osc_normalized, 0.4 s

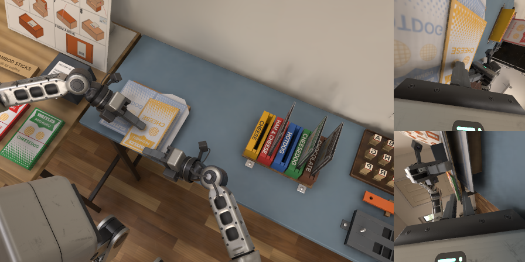R 414 86 41, -22 94 -26, 6 -25 -97, 14. L 462 163 46, 19 -77 -61, 15 -59 79, 0. Base. Camera 254 -224 906, 32 26 -91, 63 -77 0

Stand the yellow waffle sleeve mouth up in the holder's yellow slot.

[0.000, 0.012, 0.021, -0.002, 0.002, 0.006, 1.00, -0.010, 0.046, 0.100, 0.000, 0.000, 0.000, 1.00, 0.000, 0.000, 0.000]
